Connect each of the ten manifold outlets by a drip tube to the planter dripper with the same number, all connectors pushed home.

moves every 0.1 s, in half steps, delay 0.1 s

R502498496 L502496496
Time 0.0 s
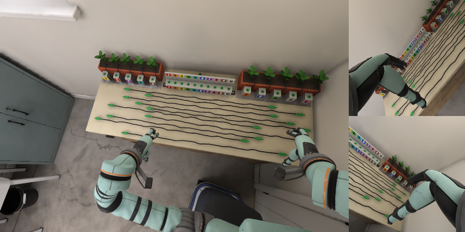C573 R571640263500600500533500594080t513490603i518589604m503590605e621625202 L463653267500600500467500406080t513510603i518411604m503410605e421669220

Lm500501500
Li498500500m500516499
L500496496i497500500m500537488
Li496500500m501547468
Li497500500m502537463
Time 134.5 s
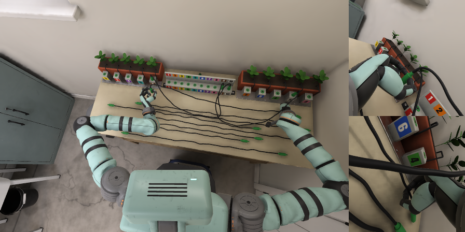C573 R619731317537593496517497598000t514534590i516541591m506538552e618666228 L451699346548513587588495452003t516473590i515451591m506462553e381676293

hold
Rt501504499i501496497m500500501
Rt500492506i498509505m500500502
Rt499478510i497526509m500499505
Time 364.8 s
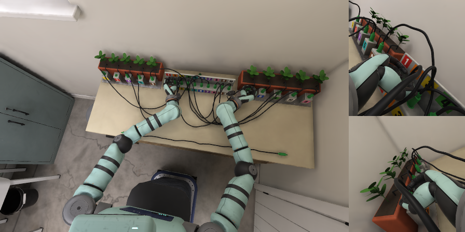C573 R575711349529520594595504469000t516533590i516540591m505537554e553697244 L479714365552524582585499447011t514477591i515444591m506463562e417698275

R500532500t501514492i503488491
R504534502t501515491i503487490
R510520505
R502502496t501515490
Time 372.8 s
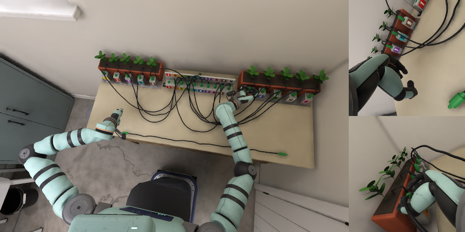C573 R574711348529520593595504469009t514524591i514555592m505537562e553698243 L404715312470595508482503402011t514477591i515444591m506463562e343663263

hold
L500498498502498502500
hold
hold
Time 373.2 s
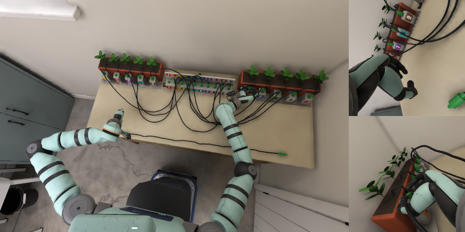C573 R575711348529520593595504469009t514524591i514555592m505537562e554698243 L404716312464593509485504401011t514477591i515444591m506463562e345663265

Rt500503500i500497500
R500494498t501505500i501494500
hold
Rt500503500i501494500
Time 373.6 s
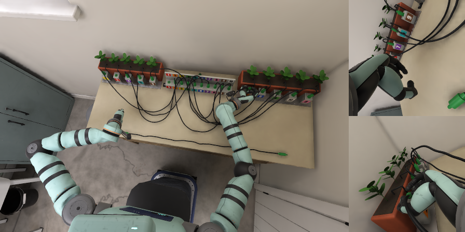C573 R575711348529520593595504469005t515527591i515551592m505537562e554698243 L404716312464593509485504401011t514477591i515444591m506463562e345663265

R500494496i501494500
Rt500501500i501494500
R500494498t500503500i500494499
R500494498t500504499i500495498
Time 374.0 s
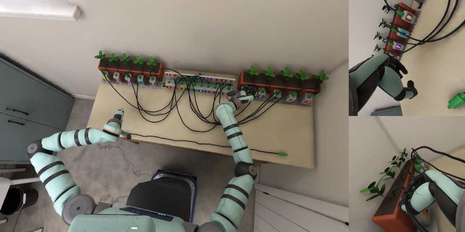C573 R575711348529520593595504469000t515529591i516544592m505537562e554697243 L404716312464593509485504401011t514477591i515444591m506463562e345663265

R500492498t500504500i501495498
R500490496t500505500
R499484492e506490501
R497478488t500505499i500498499 L500496496
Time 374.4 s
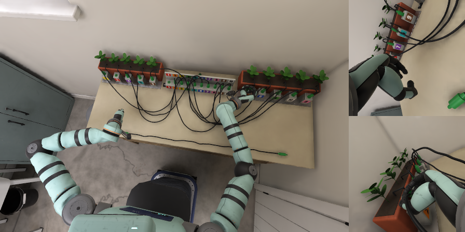C573 R575710348529520593595504469000t514532591i517541591m505537562e554697243 L404716312464593509485504401011t514477591i515444591m506463562e345663265

R494470479t500506499
R491466471
R488468459t501506499
R485474450t501507498
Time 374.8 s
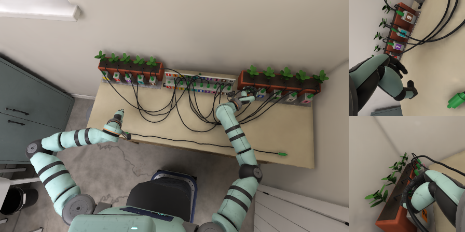C573 R573703343529520593595504469000t514534592i516542592m505537562e560695239 L404716312464593509485504401011t514477591i515444591m506463562e345663265

R485480450t501504497
R488486457t502508494i502492494m500500498e524494480
R492492475t503513491i503488491m500500497
R497496492t503516490i503486489
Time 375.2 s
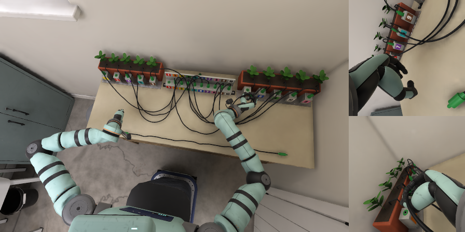C573 R570700334529520594595504470000t514535591i516542592m505537562e566694234 L404716312464593509485504401011t514477591i515444591m506463562e345664265

Rm500500497
Rt503515490m500500497
hold
Rm500500497
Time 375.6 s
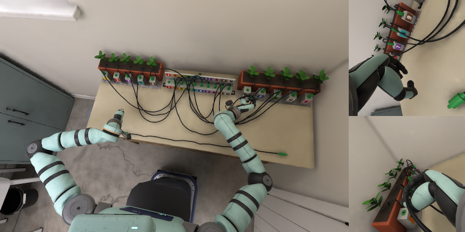C573 R570700333529520593595504469000t514536591i516543592m505537557e566694234 L404716312464593509485504401011t514477591i515444591m506463562e345663265

hold
R502496496m500500498
Rm500500498
R500496498m500500498
hold
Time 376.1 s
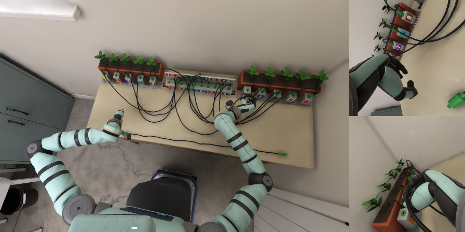C573 R570700333529520593595504469000t514536591i516543592m506537554e566694234 L404716312464593509485504401011t514477591i515444591m506463562e345663265

Rm500501498
hold
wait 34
R501496492500490496500
R501494486501480492500
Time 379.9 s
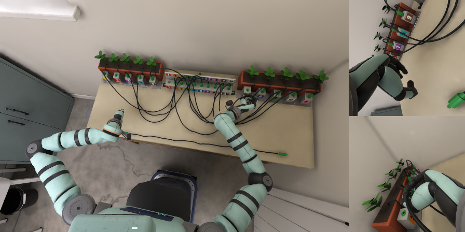C573 R570700333528520594595504470000t514536591i516543592m506538552e566694234 L404716312464593509485504401011t514477591i515444591m506463562e345663265

R504494480503470488500
R506492477502462484500
R509490473500456480500
R511488471500452476500
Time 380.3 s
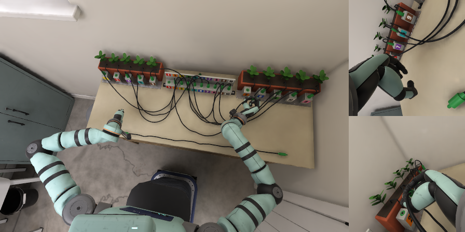C573 R571699329503517598600491499000t514536591i516543592m506538552e576693220 L404716312464593509485504401011t514477591i515444591m506463562e345663265

R513486469496452476500
R513484467493452473500e541444432
R516484463491454471500e534436437
R518486462489456471500
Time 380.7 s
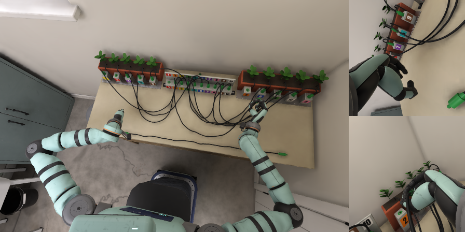C573 R573696322472525593590472534000t514536591i516543592m506538552e585681204 L405715312464593509485504401011t514477591i515444591m506463562e345663265

R516486459485458470500
R516486457481460468500
R516486457479462468500
R514490455477464468500
